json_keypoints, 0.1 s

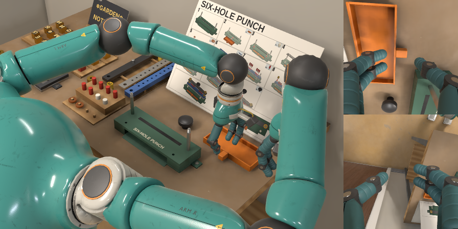R 381 -413 213, 0 0 -100, -25 97 0, 40, tips 0 -29 146, 12 28 146, -12 28 146. L 499 -173 56, 0 0 -100, -100 -1 0, 43, tips 0 31 146, 12 -30 147, -12 -30 147. Base. Camera -252 -721 909, 55 54 -64, 71 -71 1
{"right": {"points": [381.3, -413.0, 332.7, 388.9, -442.0, 212.7, 373.8, -383.8, 212.7], "thumb": [0.0, -29.0, 145.6], "index": [11.5, 28.1, 146.5], "middle": [-11.5, 28.1, 146.5]}, "left": {"points": [498.5, -173.2, 176.1, 467.2, -173.1, 56.0, 530.5, -172.3, 56.2], "thumb": [0.0, 30.7, 145.6], "index": [11.5, -29.6, 146.8], "middle": [-11.5, -29.6, 146.8]}, "base": [0.0, 0.0, 0.000]}

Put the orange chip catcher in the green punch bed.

{"right": {"points": [381.3, -413.3, 332.9, 389.0, -442.4, 212.9, 373.8, -384.0, 212.9], "thumb": [0.0, -29.3, 145.7], "index": [11.5, 28.4, 146.8], "middle": [-11.5, 28.4, 146.7]}, "left": {"points": [498.5, -173.2, 169.1, 472.1, -173.0, 49.0, 525.6, -172.3, 49.2], "thumb": [0.0, 25.7, 145.6], "index": [11.5, -24.6, 146.8], "middle": [-11.5, -24.6, 146.8]}, "base": [-0.1, 0.1, 0.000]}
